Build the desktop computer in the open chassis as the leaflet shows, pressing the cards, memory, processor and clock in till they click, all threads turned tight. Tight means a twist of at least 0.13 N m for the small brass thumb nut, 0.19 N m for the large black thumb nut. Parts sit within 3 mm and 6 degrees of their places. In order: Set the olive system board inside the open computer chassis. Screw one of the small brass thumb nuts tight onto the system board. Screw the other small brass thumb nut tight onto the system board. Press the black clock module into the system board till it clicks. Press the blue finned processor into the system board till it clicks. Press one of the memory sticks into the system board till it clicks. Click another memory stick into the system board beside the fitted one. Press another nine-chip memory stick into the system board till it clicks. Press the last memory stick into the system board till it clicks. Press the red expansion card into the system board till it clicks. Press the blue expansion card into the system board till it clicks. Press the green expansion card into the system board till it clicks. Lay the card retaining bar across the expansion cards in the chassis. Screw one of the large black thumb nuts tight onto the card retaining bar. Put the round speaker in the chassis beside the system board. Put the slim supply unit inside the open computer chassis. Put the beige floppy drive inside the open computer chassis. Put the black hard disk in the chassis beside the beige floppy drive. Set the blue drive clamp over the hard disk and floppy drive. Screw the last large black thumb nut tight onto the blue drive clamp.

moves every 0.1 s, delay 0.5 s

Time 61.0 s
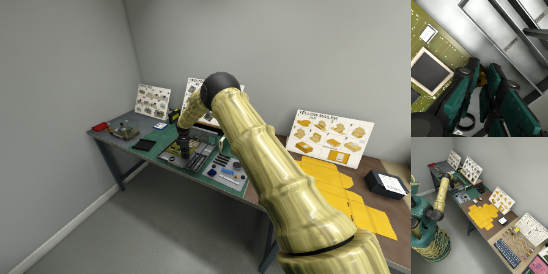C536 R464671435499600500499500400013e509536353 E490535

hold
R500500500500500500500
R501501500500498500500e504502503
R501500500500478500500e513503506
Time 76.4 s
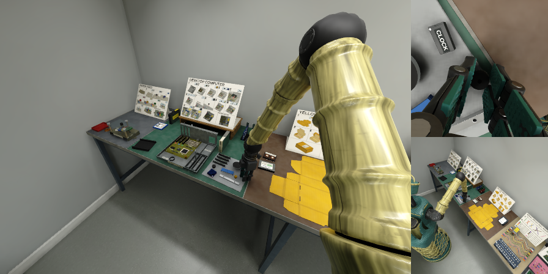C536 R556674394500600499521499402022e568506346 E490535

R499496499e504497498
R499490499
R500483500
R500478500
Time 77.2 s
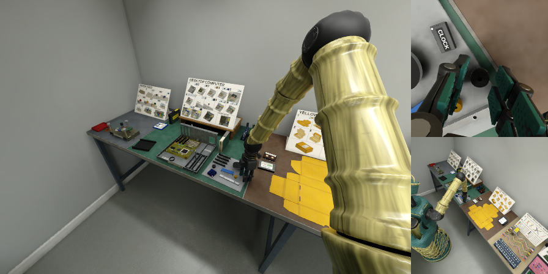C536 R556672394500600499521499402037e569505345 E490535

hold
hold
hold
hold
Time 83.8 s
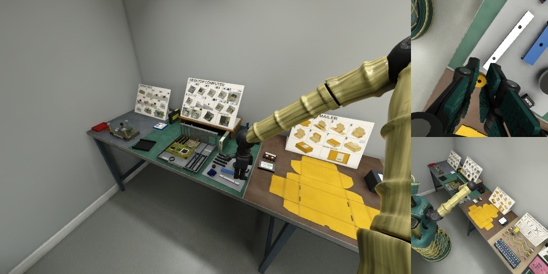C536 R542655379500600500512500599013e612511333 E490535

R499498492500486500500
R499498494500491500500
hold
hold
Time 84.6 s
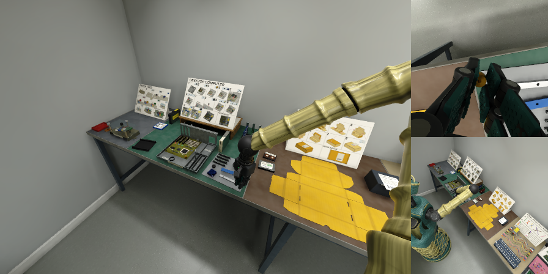C536 R542652366500600500440500580013e621513328 E490535

B521500502
B534500503
B545500505
R499501502 B553500506
B556500506
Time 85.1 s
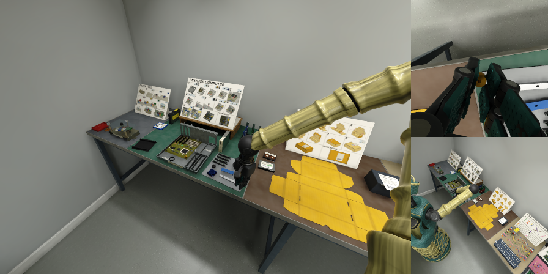C536 R542652366500600500439500579013e622513328 E490535

B555500506
B551500506
B542500505
B529500504
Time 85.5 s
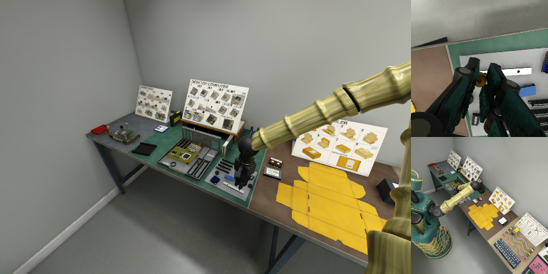C536 R542652366500600500439500580013e622513325 E490535

B515500502
hold
hold
hold
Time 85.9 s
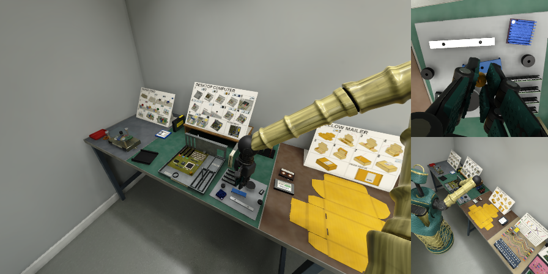C536 R542653365500600500439500580013e622513325 E490535

hold
hold
hold
R495497501500498500500
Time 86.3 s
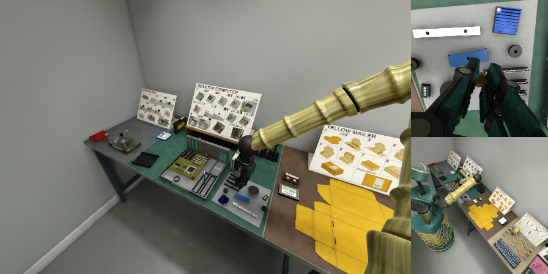C536 R542652366500600500439500580013e621513328 E490535

R489494504500495500500
R480490509500490500500
R471485514500485500500
R461479519500480500500e478499515
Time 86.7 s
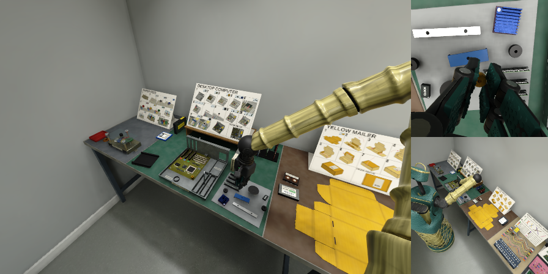C536 R542652366500600500439500580013e621513328 E490535

R452476522500476500500e473501518
R447477525500473500500e467502521
R444481527500471501500e464506523
R441487528501471501500e461511526
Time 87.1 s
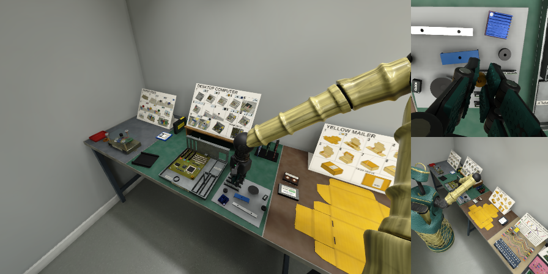C536 R535649368500600500431500572013e618512330 E490535

R440493528501472501500
R440500529500472501500
R441506529500471501500
R442514528501471501500e453529527
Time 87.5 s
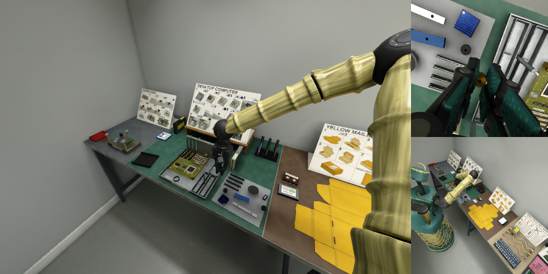C536 R514639378501600500409501542013e606512337 E490535

R443520528501471501500e453534525
R445525527501472501500e452537523
R446527526501472501500e452539520
R448528526502472501500e453538516
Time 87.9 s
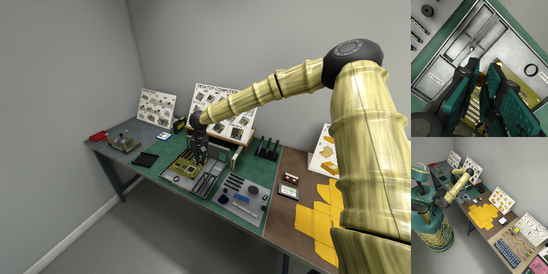C536 R488637390500600499400500499013e586517349 E490535

R452528524502475501500e454539513
R463529518501481500500
R476529512501487500500
R490523507
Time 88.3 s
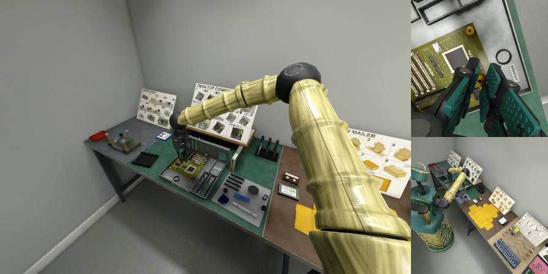C536 R463646402500600499410500457013e565532359 E490535

R498515503501498501500
R500507500
hold
R501500500
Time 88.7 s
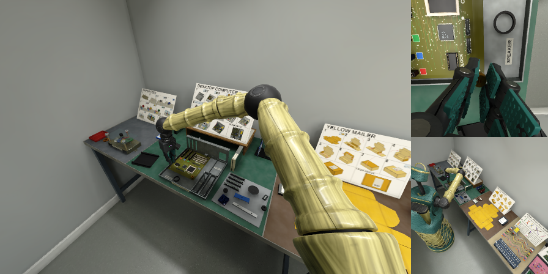C536 R444658410500600499429499430013e545548365 E490535

hold
R501501501
R501504501
R501508501500500499500
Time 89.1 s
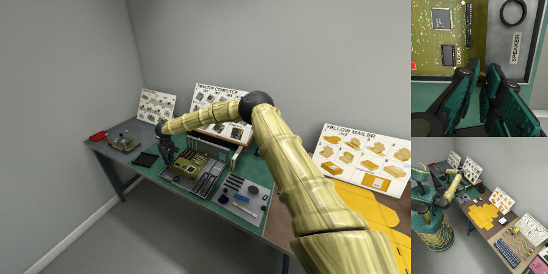C536 R442664411499600499432499427013e541554366 E490535

R501510501
R500511500
R500510499e500507501
R500509499501500500500e500506501
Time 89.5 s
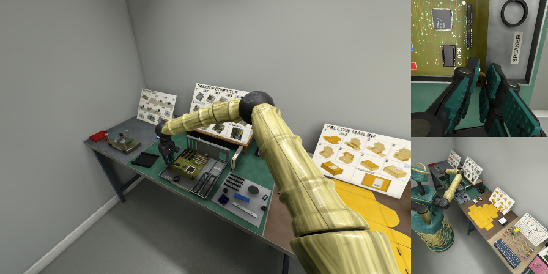C536 R443664412499600500432499427013e541554366 E490535

R500508500e500506501
hold
hold
hold
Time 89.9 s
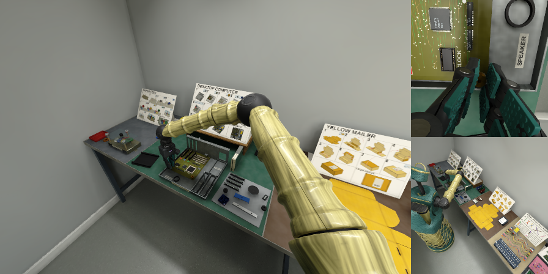C536 R443669412500600499432500427013e540556366 E490535

R501506501
R501504501
hold
R502503500
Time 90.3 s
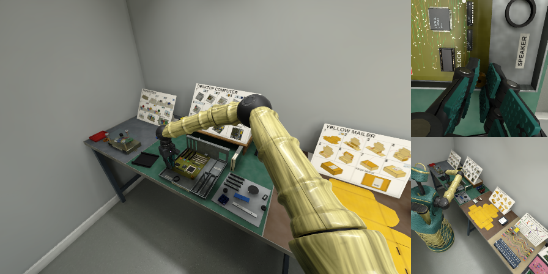C536 R443669412500600500432500427013e540557367 E490535

R501503499
R500503498
hold
R498503498
R498503499
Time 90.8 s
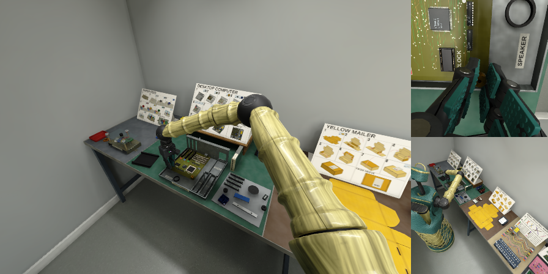C536 R443668412500600500432500427013e540557367 E490535

R498503501
hold
R499503502
R501501501
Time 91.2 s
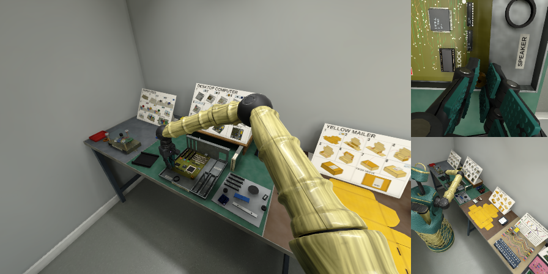C536 R443668412500600501432501427013e540556366 E490535

R503499502
R502499501
R501499500
R501501500
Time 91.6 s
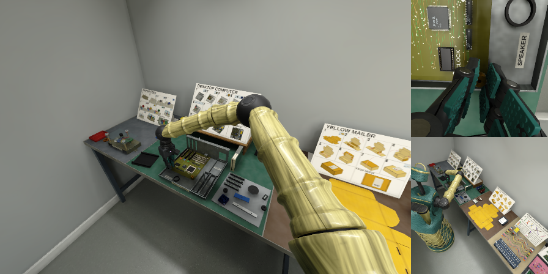C536 R443669412500600500432500427013e540557366 E490535

R501504500
hold
hold
R501502501500522499500e491490497
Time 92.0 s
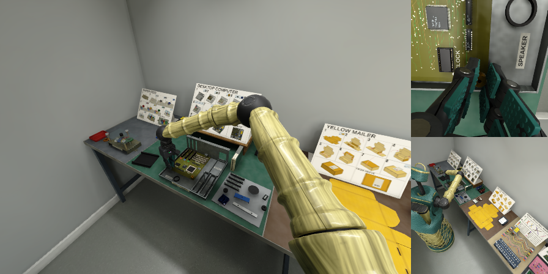C536 R443669412500600500432500427013e540557366 E490535

R501502501500544499500
R501502500500552499500
R501502500500553499500e488487496
R501502500500554499500
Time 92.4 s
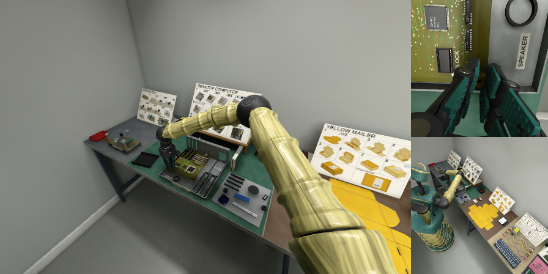C536 R443670412500600500432500427013e540557367 E490535

R501502500500554499500
R501502500499555499500e486487494
R501502500499556499500
R501502500500556500500
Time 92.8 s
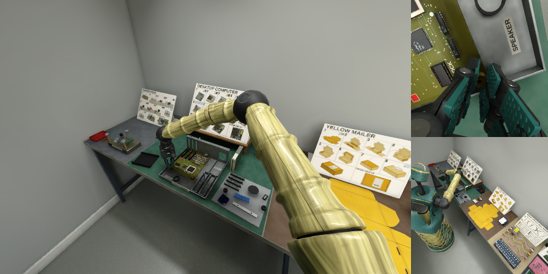C536 R443670412500600500405500470013e536552365 E490535

R501502500500557499500e483488493
R501502500499558499500
R501502500499558500500
R501502500500558499500
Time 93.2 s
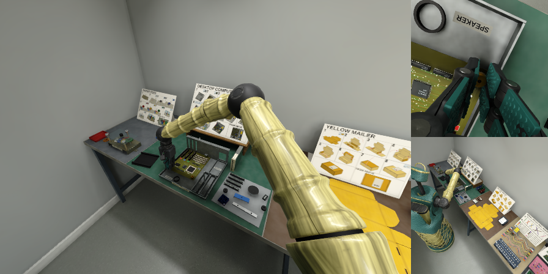C536 R443670412500600500413500549013e530546363 E490535

R501502500500558499500
R501502500499558499500
R501502500499558499500
R501502500500558499500
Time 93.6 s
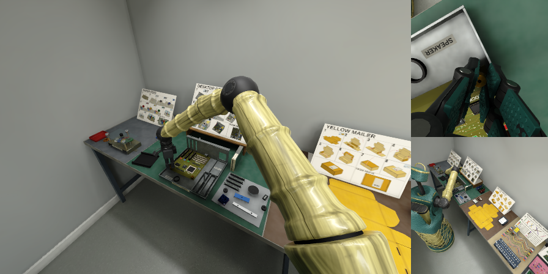C536 R443670412499600500479500598013e523540359 E490535

R501502500500558499500e474492486
R501502500499558499500
R501502500499558500500
R501502500500558500500
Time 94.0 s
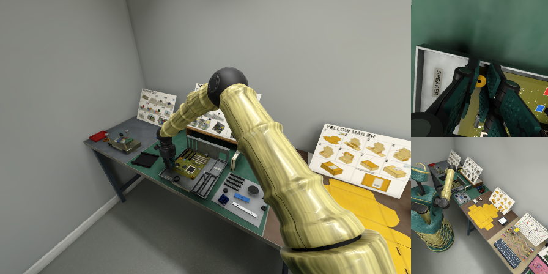C536 R443670412499600500561501579013e513533354 E490535

R501502500500558499500
R501502500499556499500
R501502500500551499500e485502492
R501502500500545499500e494502497
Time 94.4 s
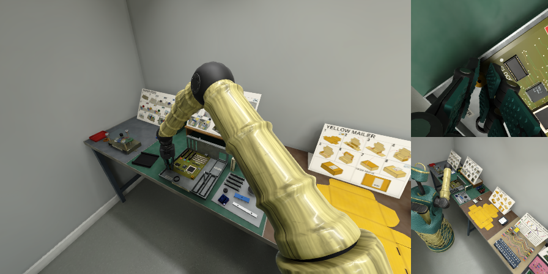C536 R443670412499600500600501505013e501529347 E490535

R501502500500530500500
R500502500
R501502500
hold
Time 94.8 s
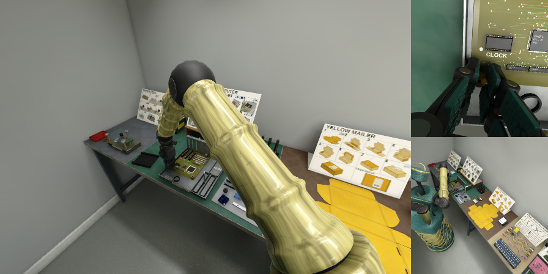C536 R443670412499600500569501428013e489527340 E490535

R501502500499500500511
hold
hold
hold
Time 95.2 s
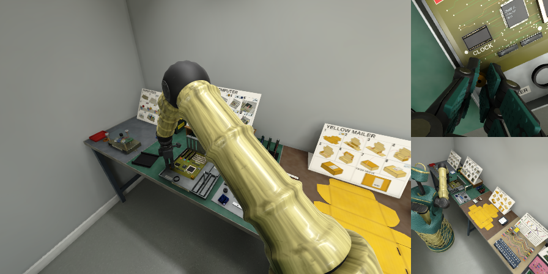C536 R443670412500600501531501405013e487527338 E490535

R500501500500499499500
R500501500500481499500
R500501500500458500500
R500501500500445501500
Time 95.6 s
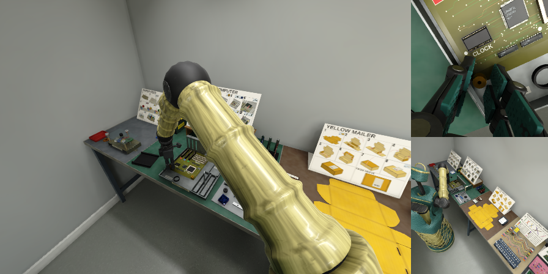C536 R443670412500600500531500405023e488528338 E490535

R499501499500442501500
R499501499500442500500e530506518
R499500499500442500500
R500500500500443500500
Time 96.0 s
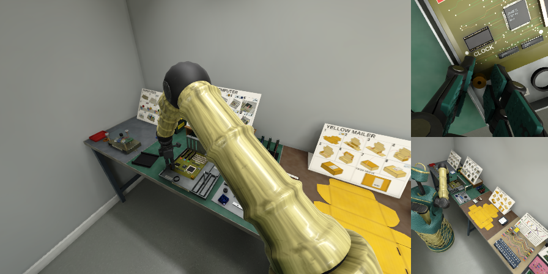C536 R443670412500600500541500409024e489528339 E490535

R501500500500443500500
R501500500500443500500e530512516
R500500500500443500500
R500500500500443500500
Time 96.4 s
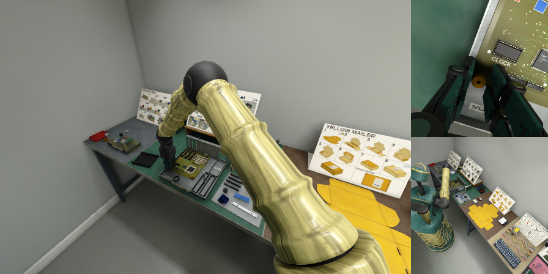C536 R443670412500600500596500471024e500529346 E490535

R500500500500443500500
R499500500500442500500e524517512
R500500500499443500500
R501500500499444500500
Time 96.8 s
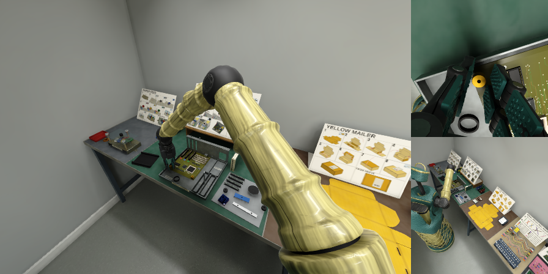C536 R443671412500600500584500554024e512533353 E490535

R500500500500444501500
R499500499500445501500e519517508
R500500499500446500500
R500500500500446500500
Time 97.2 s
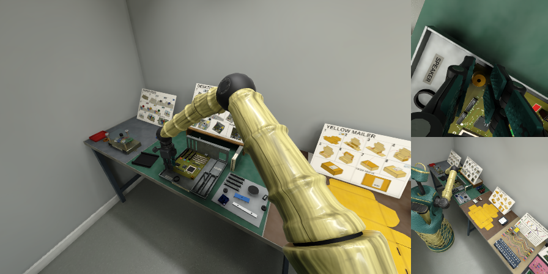C536 R443671412500600500513500599024e523539359 E490535

R499500500500445500500e513515505
R500500500500446500500
R500500500500447501500e514516505
R500500499500448501500e516518505
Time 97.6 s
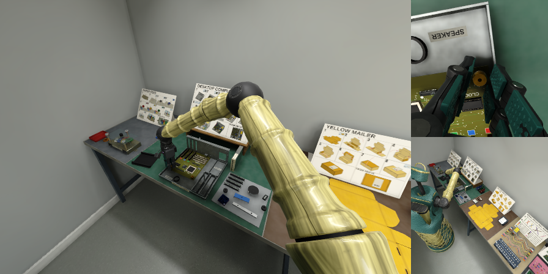C536 R443670412500600499434501575024e531546363 E490535

R500500499500448500500e522533507
R500500499500452500476e526546508
R501501501500472500500e518535505
R501501501500491500500
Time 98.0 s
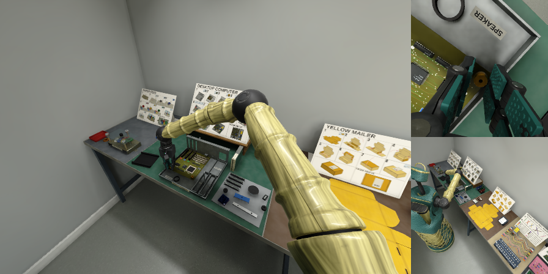C536 R443670412501600500400501503024e536553365 E490535

hold
hold
hold
hold
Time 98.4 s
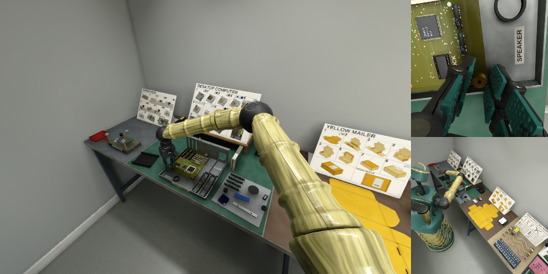C536 R443670412501600500426500433024e545566368 E490535

hold
hold
hold
R501500501500522500500e494488499
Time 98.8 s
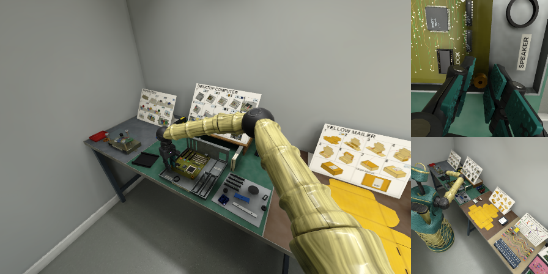C536 R443671412501600500432500427019e547570369 E490535

R501500501500544500500
R501500501500552499500e495488498
R501500501500553499500
R502500501500553499500e496490498
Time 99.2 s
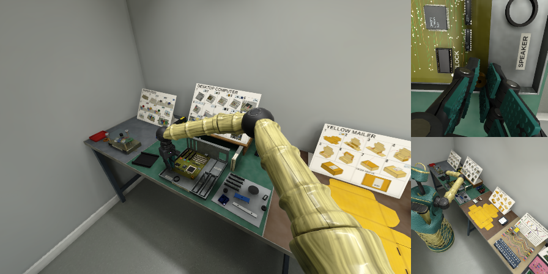C536 R443671412500600500432500427013e546570368 E490535

R502500501500553499500
R501500501500553499500e494490498
R501500501500553499500
R501500501500553499500e493488497
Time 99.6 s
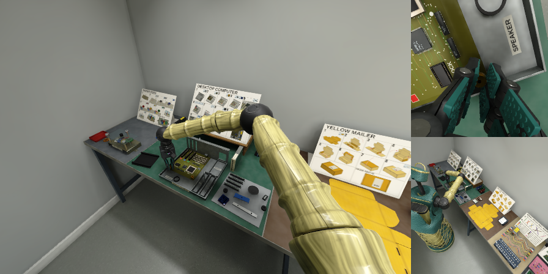C536 R443671412500600499405500470013e544565368 E490535

R501500500499553499500
R501500501499553499500e492489497
R501500500500553499500
R501500500500553499500e491489497
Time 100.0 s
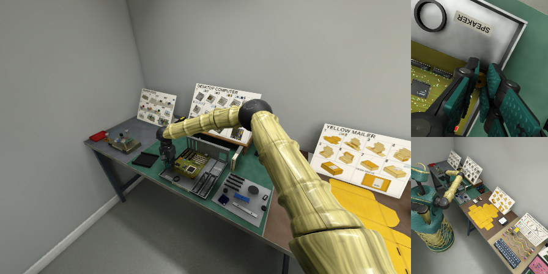C536 R443671412500600500411500546013e542561367 E490535

R501500500499553499500
R501500501499553500500
R501500500499554500500e487485495
R501500500499554499500
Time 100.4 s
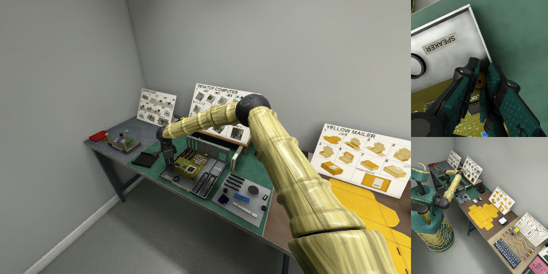C536 R443671412499600500471500596013e539556366 E490535

R501500500499555499500e486487494
R501500500500555499500
R501500500500555499500
R501500500499556499500e481485491
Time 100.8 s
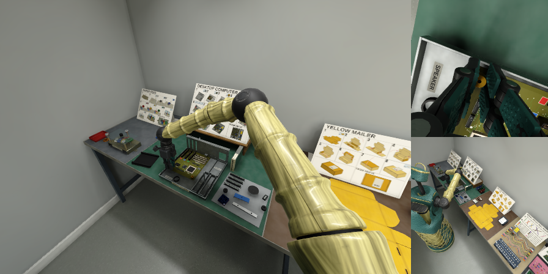C536 R443671412499600500548501588013e534550364 E490535

R501500500499558500500
R501500500500558500500e478485490
R501500500500558499500
R501500500499557499500
